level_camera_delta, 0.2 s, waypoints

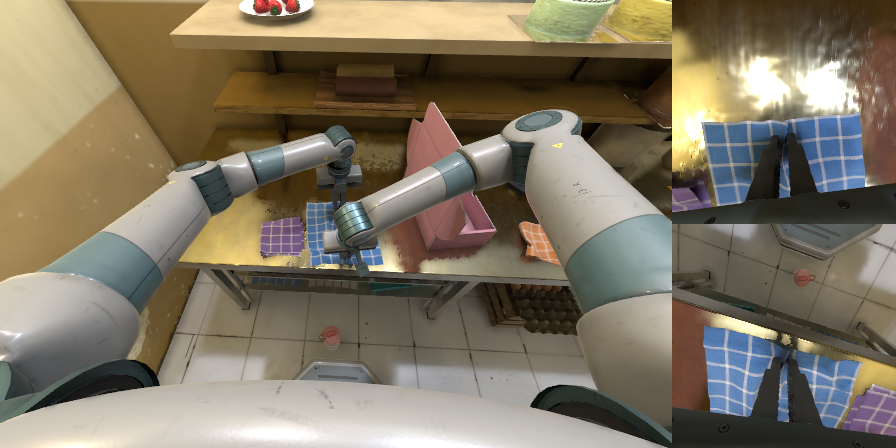R 28 653 354, -3 97 26, -99 0 -12, 10. L 9 655 536, 0 100 0, 99 0 12, 11. Base. Head 3 54. Camera 668, 0 81 58, 100 0 0

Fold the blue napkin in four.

R500502499500500500496 L500502498500500500496 B500500500
